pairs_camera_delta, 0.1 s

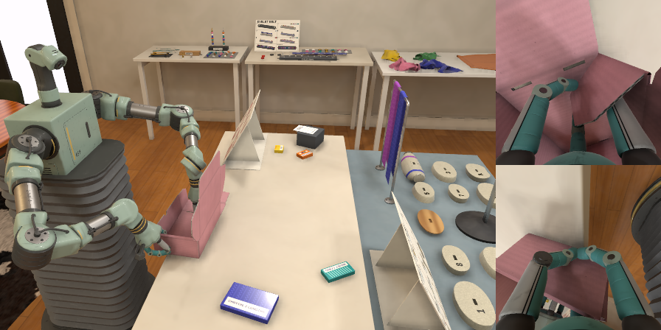R -284 299 1375, 43 65 63, -74 -15 66, 5, tips 0 -7 144, 5 1 142, -16 9 146. L -166 205 1548, 14 89 44, 99 -10 -11, 0, tips 0 5 146, 11 -2 145, -5 -4 145. Base. Camera 942, -2 -87 -48

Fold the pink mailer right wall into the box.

R: position x=+1 y=-2 z=+2 rotation rx=-8.8 ry=+2.5 rz=+3.8 grip=+3 thumb thumb_x=+0 thumb_y=+17 thumb_z=-11 index index_x=-19 index_y=-9 index_z=-14 middle middle_x=+24 middle_y=-13 middle_z=-17 | L: position x=-3 y=+18 z=+13 rotation rx=+0.1 ry=-0.4 rz=+0.9 thumb thumb_x=+0 thumb_y=-11 thumb_z=-6 index index_x=-14 index_y=+4 index_z=-6 middle middle_x=+11 middle_y=+7 middle_z=-7 | base forward=+0 left=+0 turn_left=+0.0
